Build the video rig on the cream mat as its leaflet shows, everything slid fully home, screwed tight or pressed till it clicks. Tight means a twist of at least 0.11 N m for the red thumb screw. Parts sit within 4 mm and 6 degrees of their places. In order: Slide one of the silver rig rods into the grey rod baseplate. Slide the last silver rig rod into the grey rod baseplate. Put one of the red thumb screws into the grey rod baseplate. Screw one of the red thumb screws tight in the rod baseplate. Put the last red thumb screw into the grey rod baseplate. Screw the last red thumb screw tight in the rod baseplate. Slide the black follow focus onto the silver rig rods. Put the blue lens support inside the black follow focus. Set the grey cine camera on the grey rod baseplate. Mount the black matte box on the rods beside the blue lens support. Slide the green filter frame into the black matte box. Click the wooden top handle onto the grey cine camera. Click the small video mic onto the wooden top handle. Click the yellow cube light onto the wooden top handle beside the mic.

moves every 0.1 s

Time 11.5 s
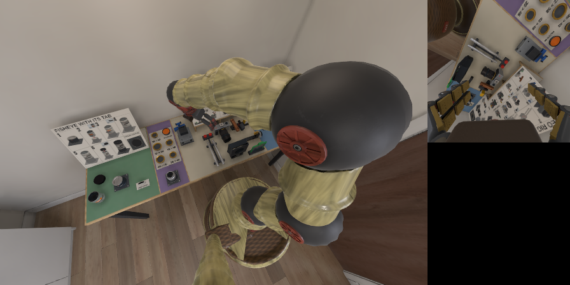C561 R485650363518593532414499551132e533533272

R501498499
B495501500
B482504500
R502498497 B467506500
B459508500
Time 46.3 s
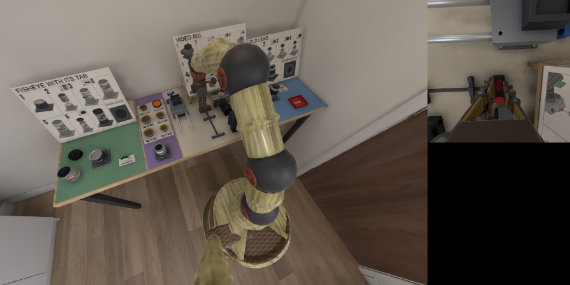C561 R483670406500600501462499592021e518553319

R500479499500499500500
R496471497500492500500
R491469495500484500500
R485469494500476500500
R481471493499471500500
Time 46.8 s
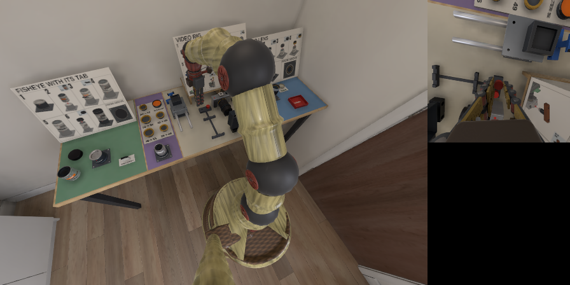C561 R479656405500600502442498581022e518549314

R479474492499469500500
R477477491500469500500
R476485490500470501500
R473491489500470501500
R472497489500469500500
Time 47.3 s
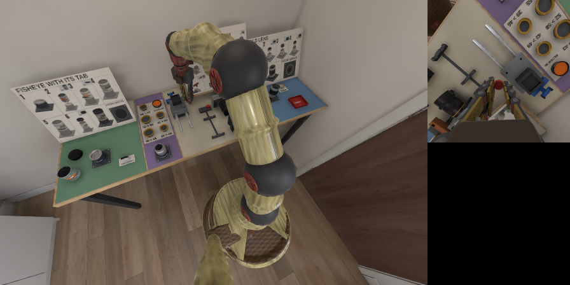C561 R463647399500600501405499530021e514547311

R470499489500469500500
R470500488500469501500
R471501488500470501500
R474502489500472501500
R477503490500476500500
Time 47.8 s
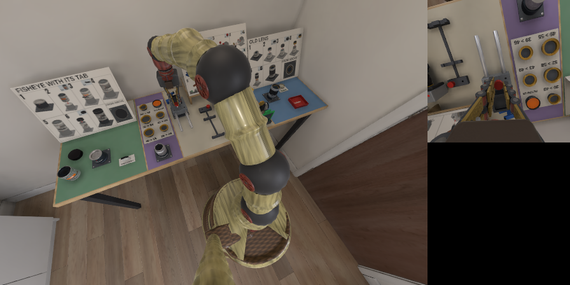C561 R448648394500600501403500475021e507549311

R485505493500483500500
R492507496500490501500
R498504498
R500500499
hold
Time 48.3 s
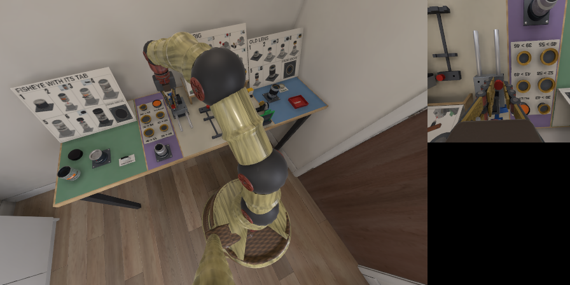C561 R444651392499600501407500463021e505550311

hold
hold
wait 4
R501503499
R501507500
R502509500
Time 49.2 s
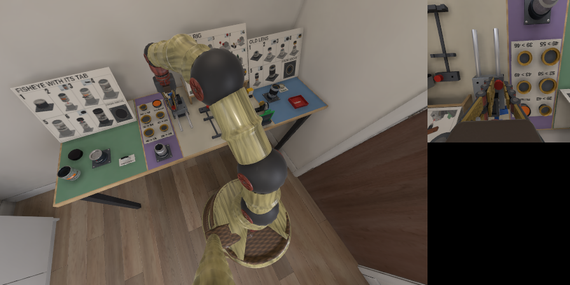C561 R444653392499600501407500463021e504551311

R502507499
R501503499500500500500
hold
hold
R502500499500523500500
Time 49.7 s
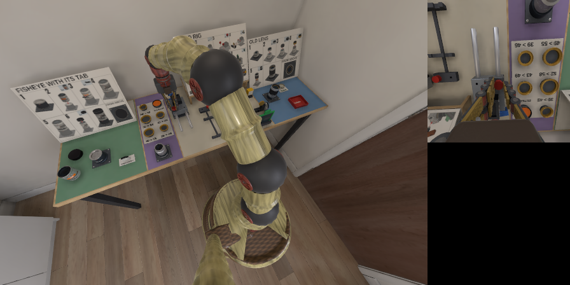C561 R444655393499600501406500467021e504552312

R502500499500546500500
R502500499500554500500
R501500499500555500500
R501500499499556500500
R501500499499556500500
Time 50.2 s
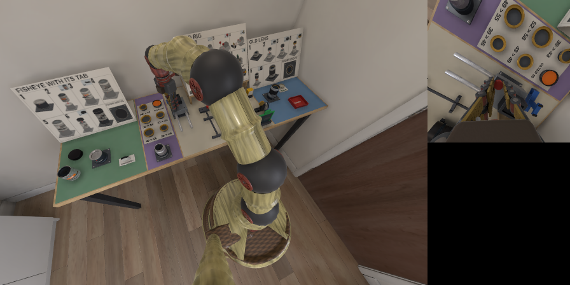C561 R444655393499600501422499563021e504552312

R501500499500555500500
R501500499500555500500
R501500499499556500500
R501500499500556500500
R501500499500555500500
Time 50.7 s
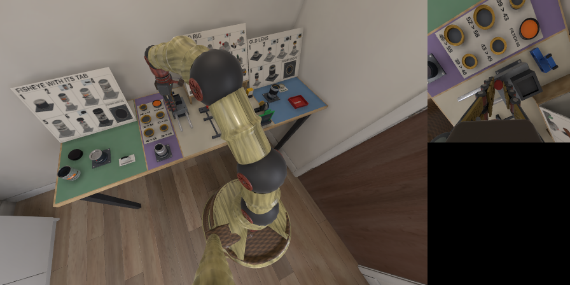C561 R444655393500600501504499600021e504552312

R501500499500555501500
R501500499500556501500
R501501499500556500500
R501501500500555500500
R501501500500555501500
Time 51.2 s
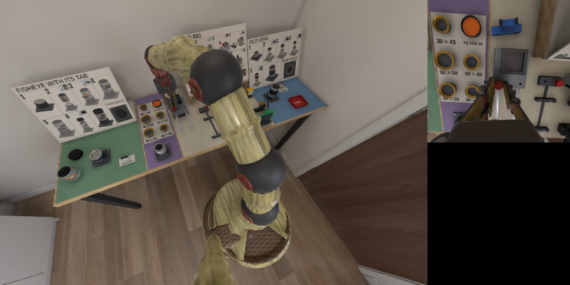C561 R444655393500600501592500539021e504552312

R501501500500556501500
R501501500500556500500
R501501500500556501500
R501501500500555501500
R501501500500555500500
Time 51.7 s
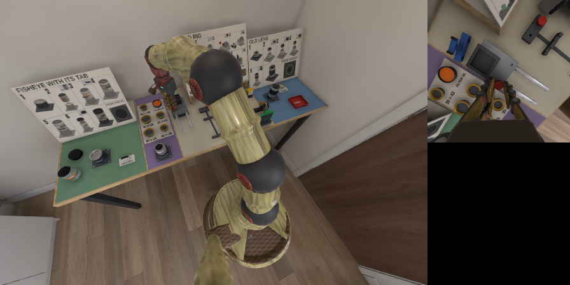C561 R444655393500600500580501440021e504552313

R501501500500556500500
R501501500500556500500
R501501500500556500500
R501501500500555500500
R501501500500555500500
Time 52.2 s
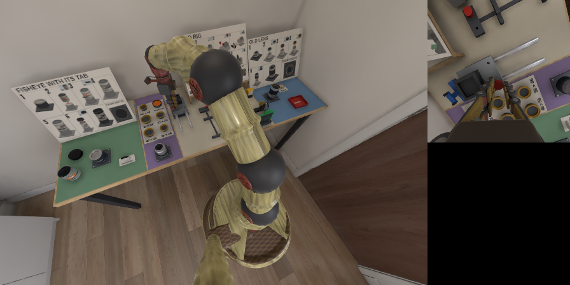C561 R444655393499600501489500401021e504552313

R501501500500556500500
R502501500500552500500
R502501500500532500500
R502501500500512500500
hold
